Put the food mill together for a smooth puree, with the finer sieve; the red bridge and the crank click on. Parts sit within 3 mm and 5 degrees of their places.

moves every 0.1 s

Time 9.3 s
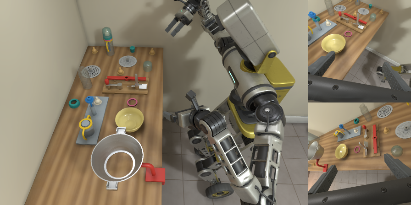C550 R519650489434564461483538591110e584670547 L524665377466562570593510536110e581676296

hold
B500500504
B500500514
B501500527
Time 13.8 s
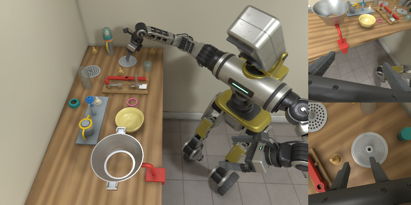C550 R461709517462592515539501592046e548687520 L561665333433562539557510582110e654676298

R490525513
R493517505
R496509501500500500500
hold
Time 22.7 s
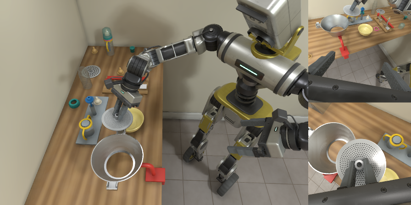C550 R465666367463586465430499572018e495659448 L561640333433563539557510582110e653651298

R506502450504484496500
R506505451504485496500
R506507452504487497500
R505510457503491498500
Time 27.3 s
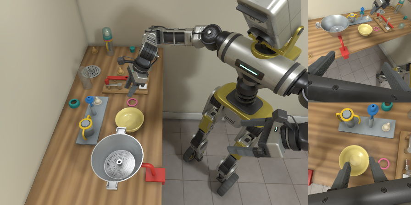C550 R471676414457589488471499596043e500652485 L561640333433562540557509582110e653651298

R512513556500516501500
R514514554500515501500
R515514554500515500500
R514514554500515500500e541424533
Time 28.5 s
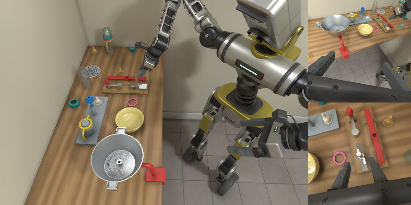C550 R482693460453588504508500600043e532605514 L561640333433562539557509582110e653651298

hold
hold
R495506501500500501500
R490512501
R487519502
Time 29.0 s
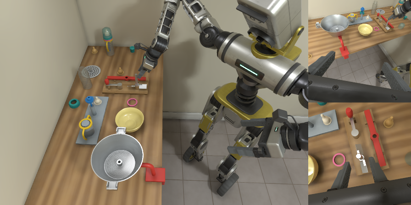C550 R480695460453588504509500600043e530607514 L561640333433562539557510582110e653651298

R485523502
R488520501
R492514501
R495508500
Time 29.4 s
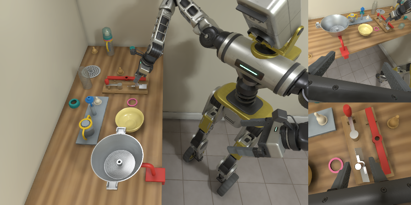C550 R475703461453588504508500600043e525614513 L561640333433562539557509582110e653651298

R497505500
hold
hold
R500500500500499500460
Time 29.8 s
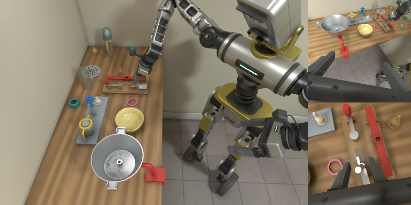C550 R474705461453588504509500600043e524615513 L561640333433562539557510582110e653651298

R500500500500499500460
R500500500500500500475
hold
R500498500
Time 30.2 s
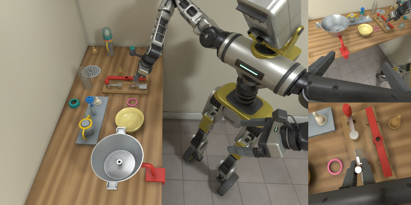C550 R474705461453588504508500600013e524615513 L561640333433562539557510582110e653651298

R500491500
R500483500
R500475499
R500470499
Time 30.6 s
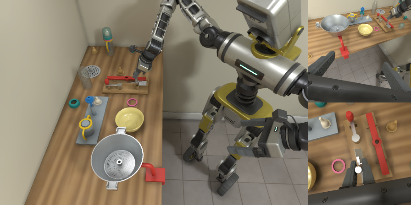C550 R474696461453588504508500600013e527611513 L561640333433562539557509582110e653651298

R500472497
R500477493
R499479480500499500500
R497478466500497500500
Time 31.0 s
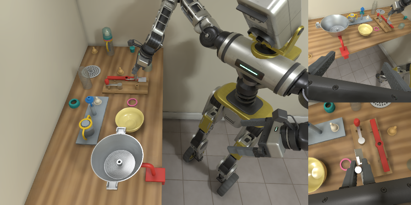C550 R474686455453588503507500600013e529609514 L561640333433562539557510582110e653651298

R497477455500494500500
R497477451500491501500
R497477450500489501500
R496478450500489500500e459574464
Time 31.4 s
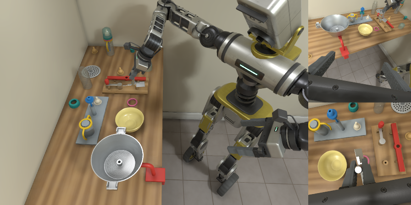C550 R472676434453588497493500600013e514629508 L561640333433562539557510582110e653651298

R496478449500489500500
R497478447500488501500
R499480447500488500500e472523445
R499480447500488500500e476499450
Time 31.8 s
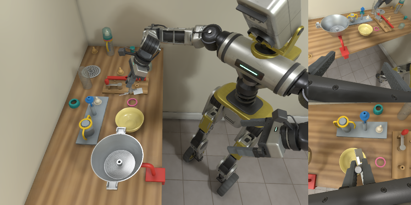C550 R471667411454588489475500597013e499650485 L561640333433563539557510582110e653651298

R498480447500489501500e480487455
R497482447499489501500e484480459
R497483446499488500500e488478461
R497484446499488500500e491482459
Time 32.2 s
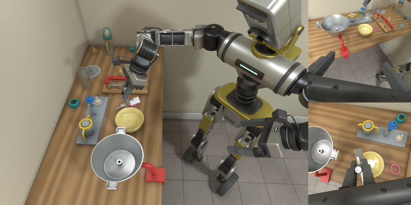C550 R470659388457588481459499591013e492643466 L561640333433562539557510582110e653651298

R497487446499488500500
R496490446500488500500
R495492445499488500500
R495496445499489501500
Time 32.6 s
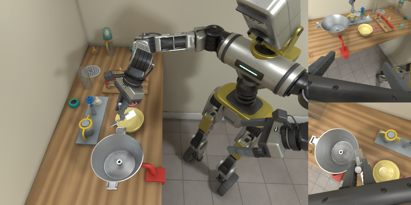C550 R468655364461588474444499583013e491638446 L561640333433563539557510582110e653651298

R495502445499489501500
R495508446499488500500
R495519451499489500500
R495529457499490500500
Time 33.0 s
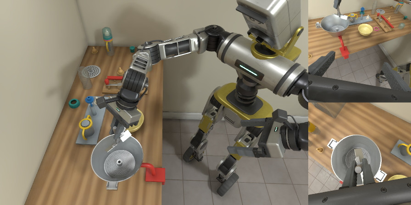C550 R466660342465588468431499572013e495637428 L561640333433563539557510582110e653651298

R496538470499492500500
R498540484499495500500
R499533494
R500522499
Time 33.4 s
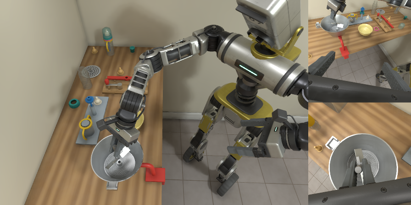C550 R465675335468588465426499568013e497643423 L561640333433563539557510582110e653652298

R500511500
hold
hold
hold
R500505501
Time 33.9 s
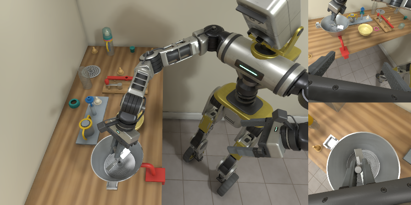C550 R465677335468588465426500568013e497644423 L561640333433562539557509582110e653652298

R501510501
R501511501
R500509500
R500508500
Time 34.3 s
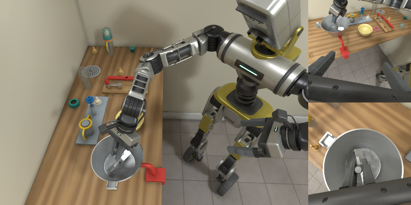C550 R465681336468588465426500568013e497647424 L561640333433562539557509582110e653652298

R500509500
R500509500
R500507500
hold
